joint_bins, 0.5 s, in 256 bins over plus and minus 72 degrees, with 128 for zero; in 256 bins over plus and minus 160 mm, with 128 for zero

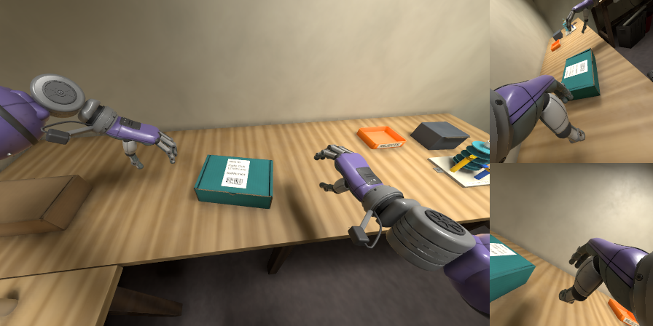R joints 9 69 -11 144 -15 -42 79, 449 -207 147, 63 19 -75, 75 10 65, 60, tips 15 9 124, 21 84 125, 4 84 125, -12 85 121. L joints 110 68 -87 97 -65 63 131, 490 254 142, 0 1 -100, -32 95 1, 70, tips 15 -4 124, 21 -90 126, 4 -89 125, -13 -90 121. Torso joints 441. Base. Head 0 46. Camera 162 0 476, 69 0 -72, 0 -100 0

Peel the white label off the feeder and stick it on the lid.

128 128 128 128 128 128 128 160 128 128 128 128 128 128 128 128 128 128 128 128 128 130 128 127 128 128 128 186 128 128 128 128 128 128 128 128 128 128 128 128 128 128 128 128 128 128
